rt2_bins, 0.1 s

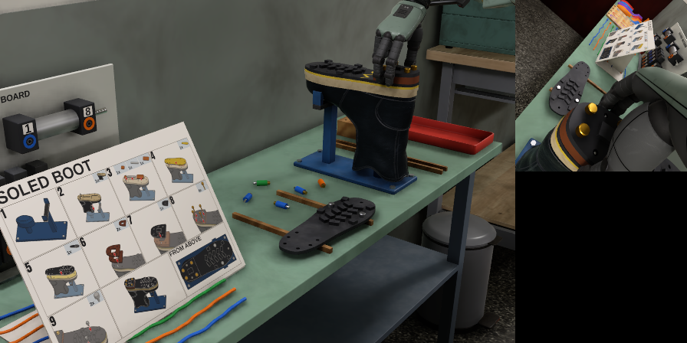R 683 273 1058, 5 6 -100, -66 75 2, 75, tips 20 10 148, 31 103 150, 8 105 150, -14 48 79. Base. Camera -833 780 1453, 92 -11 -38, -12 -99 0

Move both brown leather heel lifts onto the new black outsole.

0 128 128 128 128 128 128 120 128 128 128 128 127 128 128 128 128 128 128 128 128 128 128
